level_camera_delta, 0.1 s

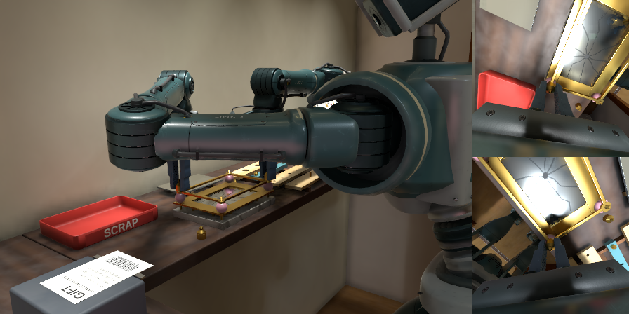R 69 267 967, 0 100 0, -51 0 86, 16. L -125 266 896, -1 100 0, 87 1 -50, 17. Base. Camera 1191, 0 23 97, 100 2 0

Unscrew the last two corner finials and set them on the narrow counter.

R500501501500509500510 L500501501500508500515 B500500500
